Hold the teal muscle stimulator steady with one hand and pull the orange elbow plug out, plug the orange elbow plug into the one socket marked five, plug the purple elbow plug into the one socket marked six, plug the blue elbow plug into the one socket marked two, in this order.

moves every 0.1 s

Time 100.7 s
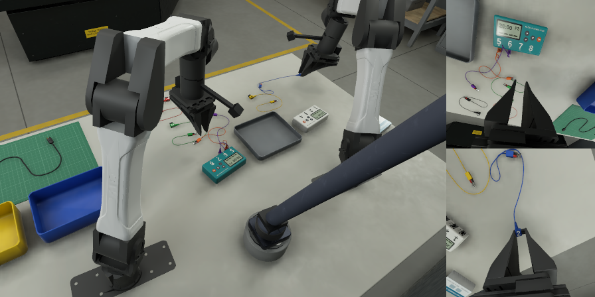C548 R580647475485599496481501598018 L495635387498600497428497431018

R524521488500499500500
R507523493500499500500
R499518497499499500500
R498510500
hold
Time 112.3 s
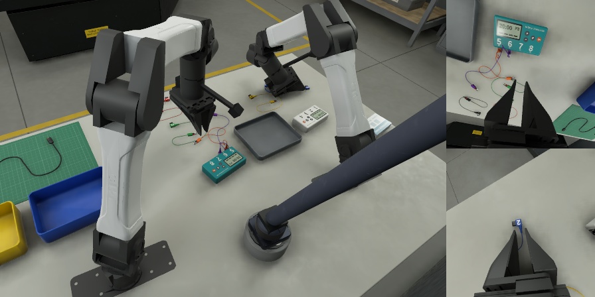C548 R581655470563576513523498403018 L495635387498600497428497431018

R502496501
R504492502
R504492502
R504495502
R503501501501500500500
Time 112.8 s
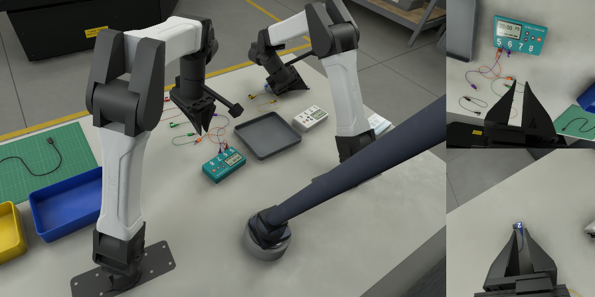C548 R583654471563576513522498403018 L495635387498600497428497431018

R502506500
R501507500500500500500
R502506501
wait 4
R501506501
hold
hold
R501506501
R502507501500500499482
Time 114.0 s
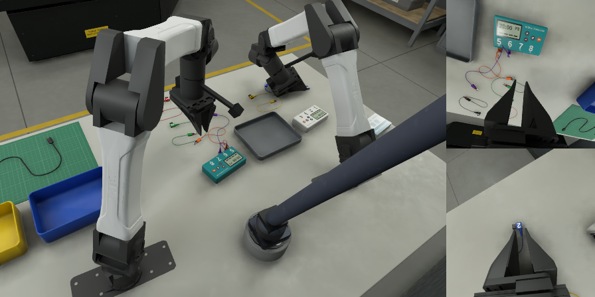C548 R583656471563576513523498403018 L495635387498600497428497431018

hold
hold
hold
hold
R501509500499501501500
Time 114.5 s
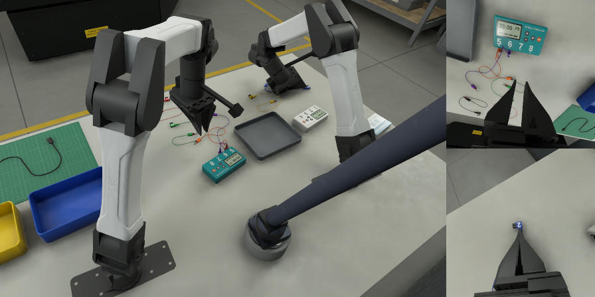C548 R583655471564575514523498403000 L495635387498600497428497431018

hold
hold
R500504500
R500500500500500500516
hold
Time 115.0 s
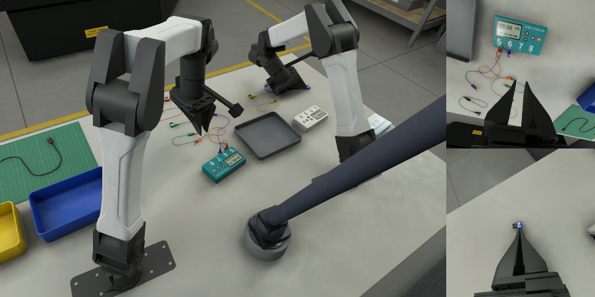C548 R583655471564575514523498403013 L495635387498600497428497431018

R502501500
hold
R501501500500500499500
R502498500501499494500
R504495500502498489500
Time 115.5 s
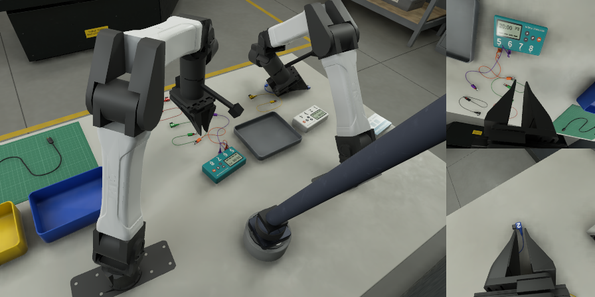C548 R583654471566574515524498403016 L495635387498600497428497431018

R503497499502498490500
R502502499
R502508499
R501511499499500499500
R501514499
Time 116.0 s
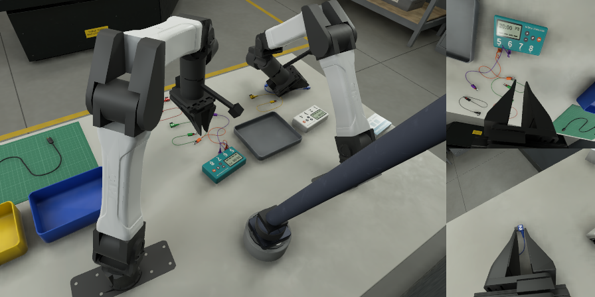C548 R584652472571568518525500403016 L495635387498600497428497431018

R500516498
R502518498
R503519498
R501520498
hold
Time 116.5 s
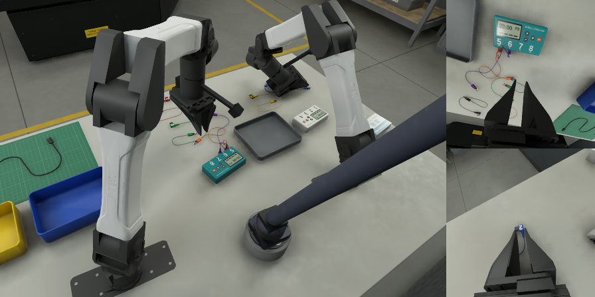C548 R584652472571568519526500403016 L495635387498600497428497431018

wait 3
R501510499499501503504
R501501500498501507500
R499501499497501512500
R499501500498501515500
R498500501500501515500
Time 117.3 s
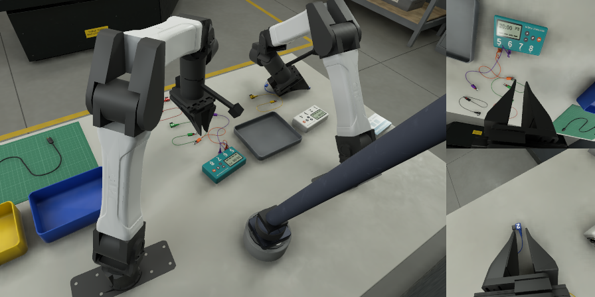C548 R584653471564575514525497403020 L495635387498600497428497431018

R498499501500501512500
R499500500500500508500
hold
R501501499500500502500
hold
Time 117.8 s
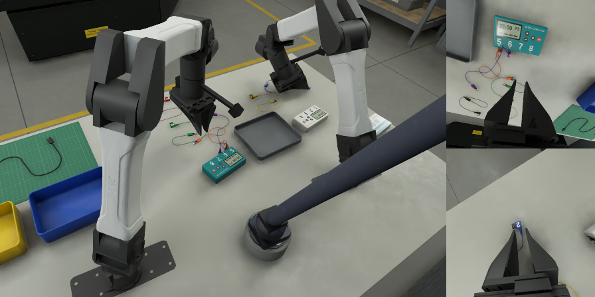C548 R584654471553584513525499403020 L495635387498600497428497431018

hold
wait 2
R502503501500500500500
R503508501499500500500
R502510501
R501511500
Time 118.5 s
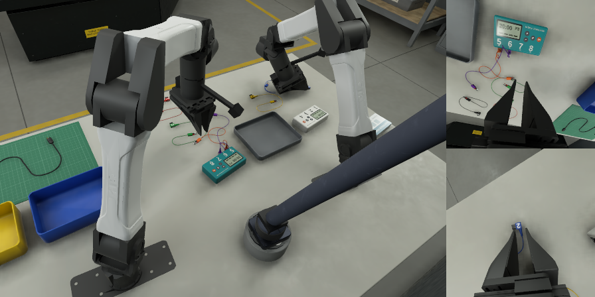C548 R584656471553584513524499403020 L495635387498600497428497431018

R501510499
R501509499
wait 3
R501510499499500500480
hold
hold
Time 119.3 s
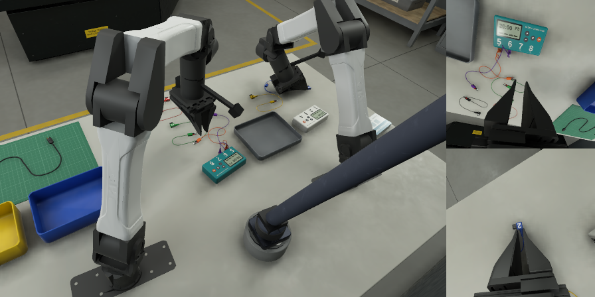C548 R584656471554583513524499403009 L495635387498600497428497431018

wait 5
R500505500499500500510
R500501500500500500505
R501501501
R501501501
R497498500
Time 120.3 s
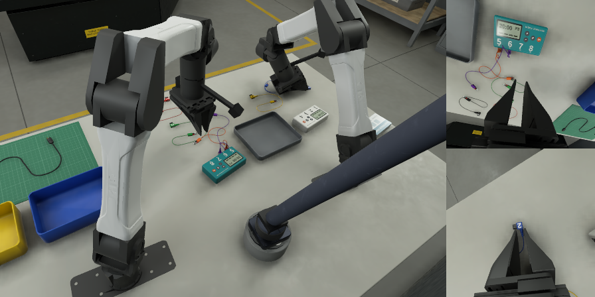C548 R584656471554583513525499403014 L495635387498600497428497431018

R497497500500500501500
R497500499
R498505499
R499507499500500500500
R499508498
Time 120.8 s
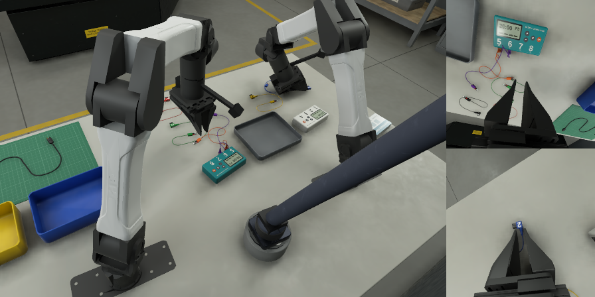C548 R583656471554583513525500403014 L495635387498600497428497431018

R499509498
R499510498
R499511498
R499511498499500501485
hold
R498511498
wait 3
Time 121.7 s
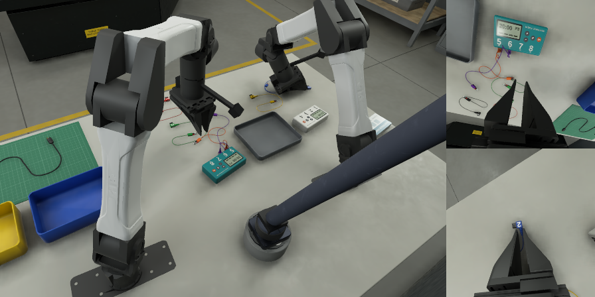C548 R584656471554583514525500403004 L495635387498600497428497431018

hold
hold
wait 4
R502492498503504501500
R506476498509509503500
R507471497522521508500
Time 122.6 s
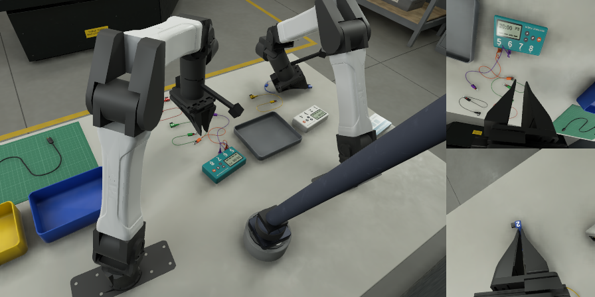C548 R584655470554583513521502402003 L495635387498600497428497431018

R509474497534533513500
R509481495539540516500
R509485494541543518500
R509488494540543520500
R509489494540543522500
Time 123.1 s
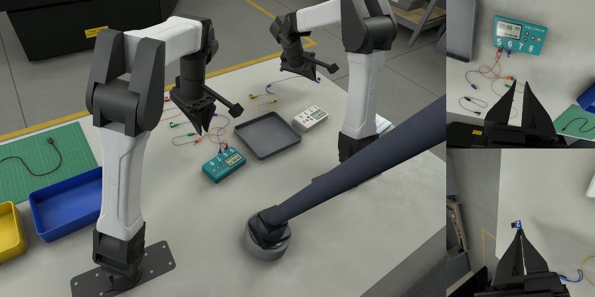C548 R589645468546582534452555432003 L495635387498600497428497431018

R508490494539542524500
R507491494539542525500
R507492495539541527500
R506494495539540528500
R506496495538538530500
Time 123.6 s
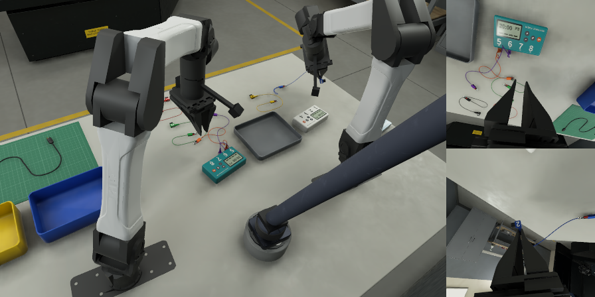C548 R592641465542572555410538520003 L495635387498600497428497431018

R503500496535534529500
R494513499523522519500
R486526502
R488526504502502502500
R492518503
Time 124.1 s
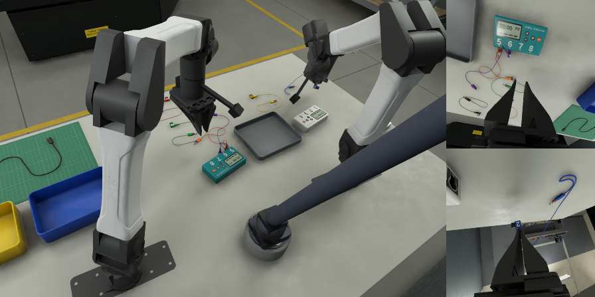C548 R589648465542565563416500555003 L495635387498600497428497431018

R496509501
hold
hold
hold
R500504500
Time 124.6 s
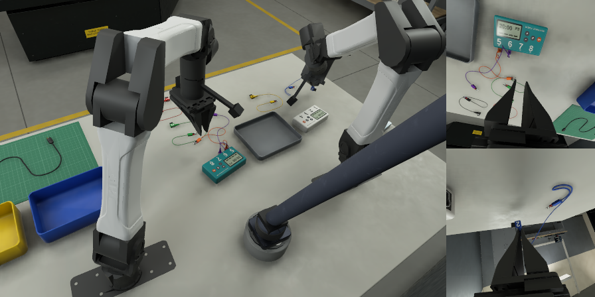C548 R588650466542565564416500555003 L495635387498600497428497431018

R501506500
R500509499
R501510500500501500500
R501509500
R501507500
